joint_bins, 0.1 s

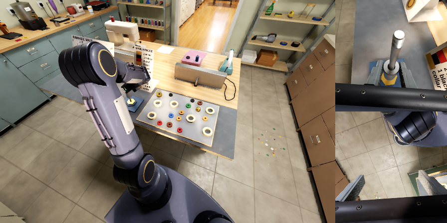R joints -32 -30 -3 104 -21 115 22, 179 -279 350, 0 0 -100, 0 100 0, 110. L joints 19 15 -13 104 -76 51 -72, 369 592 144, -2 71 -71, 100 2 0, 32. Torso joints 506. Camera 33 44 653, 51 36 -78, 57 -82 0

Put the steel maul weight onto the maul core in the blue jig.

128 128 128 128 128 128 128 255 131 132 129 130 122 126 136 0 128
